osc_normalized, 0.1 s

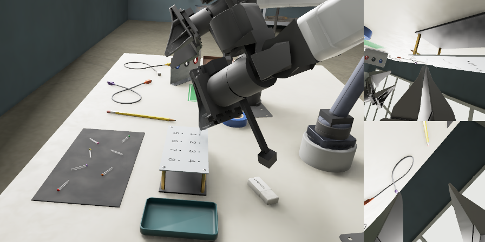R 280 -307 121, 85 10 -51, 28 74 61, 75. L 252 -22 71, 31 -74 -60, 89 44 -8, 3. Camera 389 525 350, -15 -89 -43, -99 15 5

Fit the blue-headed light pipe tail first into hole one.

[0.000, 0.000, 0.000, 0.000, 0.000, 0.000, -1.00, -0.001, 0.001, -0.010, -0.010, -0.008, -0.001, 1.00]
